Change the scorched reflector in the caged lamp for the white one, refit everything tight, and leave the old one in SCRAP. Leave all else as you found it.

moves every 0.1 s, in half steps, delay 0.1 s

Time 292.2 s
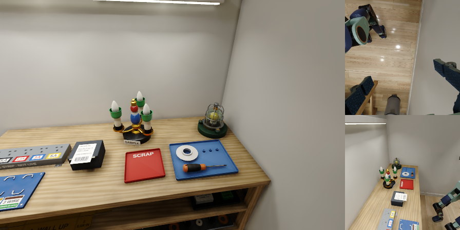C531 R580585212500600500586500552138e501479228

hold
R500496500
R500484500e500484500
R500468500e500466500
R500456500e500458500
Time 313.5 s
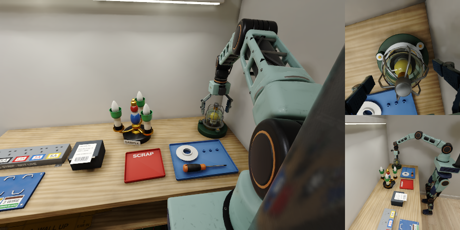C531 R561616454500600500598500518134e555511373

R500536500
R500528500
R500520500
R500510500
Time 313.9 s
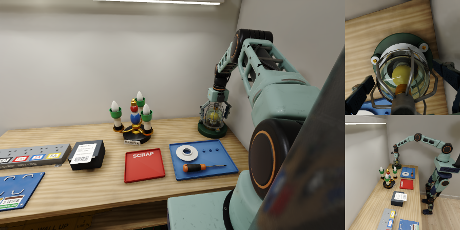C531 R561625454500600500598500518134e555516375

hold
R500500500
R500500500500500500460
R500500500500500500460
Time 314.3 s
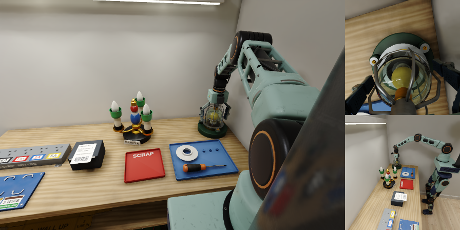C531 R561627454500600501598500518134e555517375

R500500500500500500460
R500500500500500500460
R500500500500500500460
R498500501500500500490
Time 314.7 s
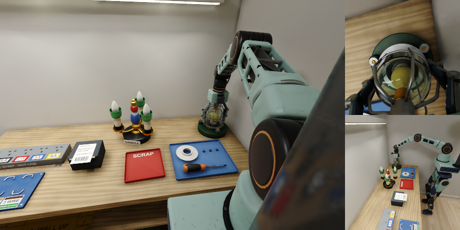C531 R562626454500600501598500518109e555517375

R498500501500500500490
R498500501500500500490
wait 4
R496500500
R493500499
R488500499499500503500
R484500499
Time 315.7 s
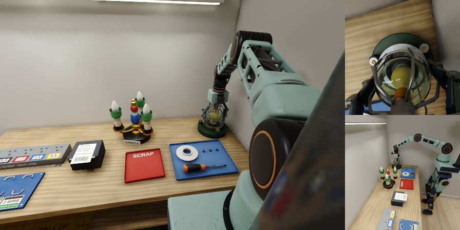C531 R562626454500600501598500518109e554517375

R479500497
R476500496
R472500495
R467500495
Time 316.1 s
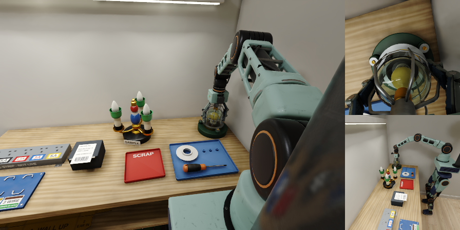C531 R562626454500600501598500518109e554517375

R463500495498500505500
R459500492
R455500492
R450500492
R446500492
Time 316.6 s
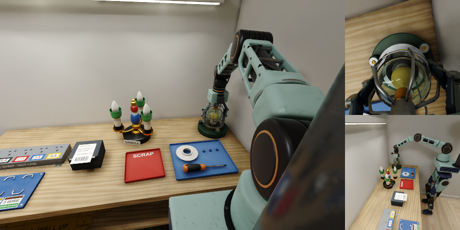C531 R562626454500600501598500518109e554516375

R446500492
R446500492499498507500
R455500494
R463500495
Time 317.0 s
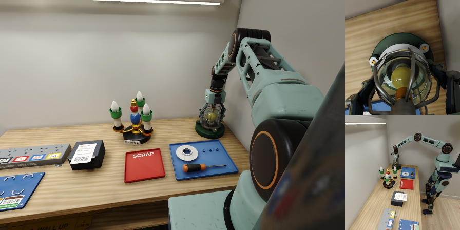C531 R557626453500600501598500518109e552515375

hold
hold
R460500494
R453500493
R444500493
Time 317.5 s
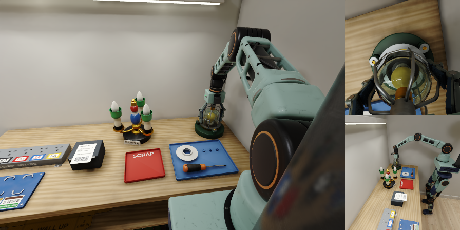C531 R557626453500600501598500518109e552515375

R436500490
R434500490
R440500490
R444500493
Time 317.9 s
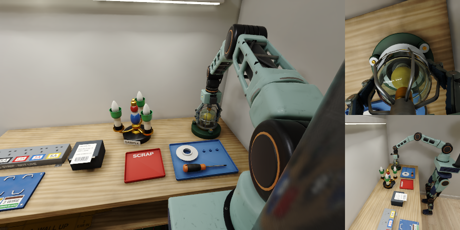C531 R551626452500600501598500518109e549513374

R446500492
R446500492
R448500493
R455500492
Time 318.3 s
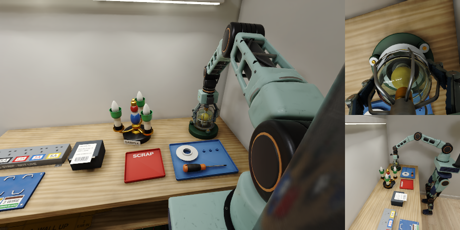C531 R547626451500600501598500518109e547512374

R460500494
hold
hold
R472500497
R481500498499498503500
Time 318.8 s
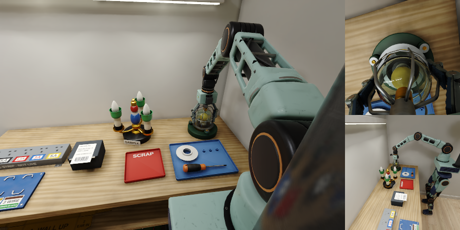C531 R546626451500600501598500518109e546512374

R488500499
R491500500500498500500
R494500501
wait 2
R500500500500500500500
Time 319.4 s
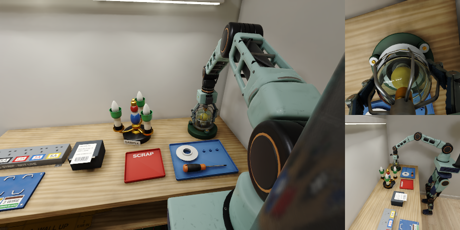C531 R546626451500600501598500518109e546512374

hold
R500500500
hold
R500500500500500500525
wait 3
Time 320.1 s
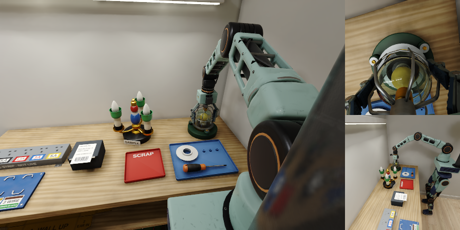C531 R546626451500600501598500518119e546512374

hold
hold
R500494500
R498482501
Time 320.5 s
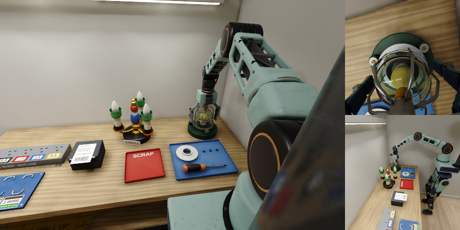C531 R546626451500600501598500518134e547512374

R496462500
R497434499
R499410498
R499396498
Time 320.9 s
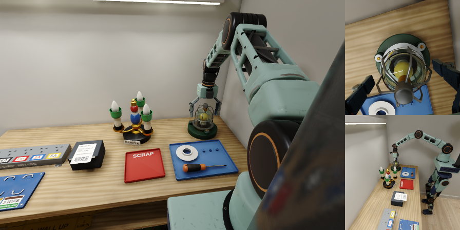C531 R546615451500600501598500518134e546507372

R500402496497498499460
R503422488497494497460
R506444471495486494460
R514464443490474487460
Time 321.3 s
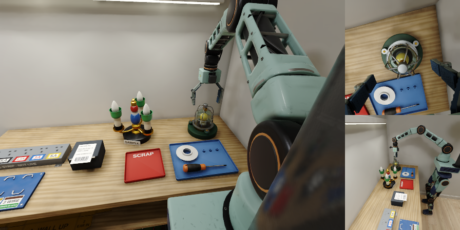C531 R546596449502600500598498521123e546495367

R516474420485462482460
R514478401483452477460
R505488395481448473466
R482510394480446472500
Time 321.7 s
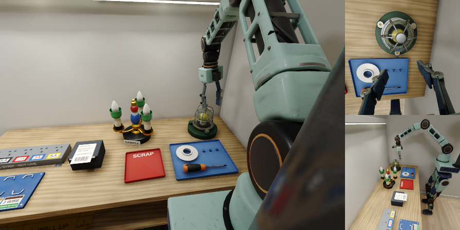C531 R549590431517598493586489550067e543482359

R462534403479448474500
R449548411480450476500
R443554418482452475500
R441556419484454474500
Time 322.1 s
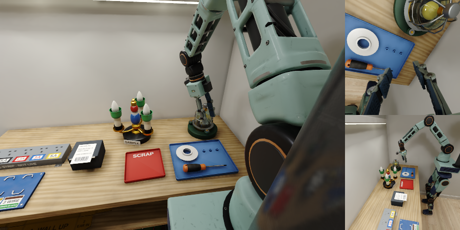C531 R541598410539592491557483580055e531475352

R439558420483454477500
R442554421484454479500
R441556419484454479500
R440554422483454477500
